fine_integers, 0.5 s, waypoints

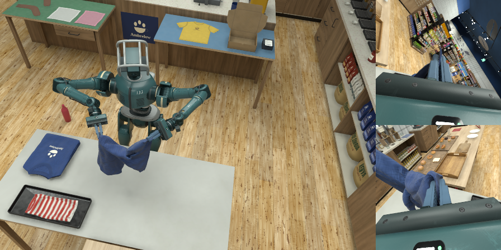R 572 -25 1341, 81 47 -34, 51 -86 1, 7. L 592 262 1431, 83 -56 2, -39 -55 74, 3. Base. Camera 1492 545 2618, -66 -7 -75, -18 98 7
57232,-2501,134093,-22692,-6291,-16019,721,59236,26214,143068,17054,2088,13277,279,0,0,0

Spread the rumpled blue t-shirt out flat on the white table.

56572,-693,131331,-22847,-6970,-14992,592,58361,25860,147767,18776,-720,15437,0,30,-43,0
